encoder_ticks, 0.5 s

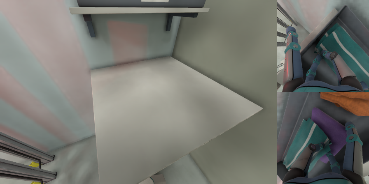R joints 96 28 -70 45 -96 75 31, 684 -119 336, 40 12 -91, -91 -8 -42, 0, tips 0 -2 123, 76 0 122, 0 11 122, -75 0 122. L joints 106 23 -86 55 -98 92 68, 618 103 340, 35 31 -88, 88 21 43, 0, tips 0 4 124, 85 0 118, 0 -9 123, -76 0 121. Torso joints 497. Base. Head -6 42. Camera 160 -9 297, 74 -8 -67, -10 -99 0
3145,2365,1252,2559,961,2906,2404,0,0,-2,123,76,0,122,0,11,122,-75,0,122,3254,2304,1074,2672,933,3089,2825,0,0,4,124,85,0,118,0,-9,123,-76,0,121,497,0,0,2048,1980,2527

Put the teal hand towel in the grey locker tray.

3145,2366,1252,2558,961,2906,2404,47,0,-29,123,95,0,109,0,30,123,-96,0,108,3254,2304,1074,2671,932,3090,2825,48,0,30,124,96,0,109,0,-30,123,-97,0,109,497,0,0,2048,1980,2526
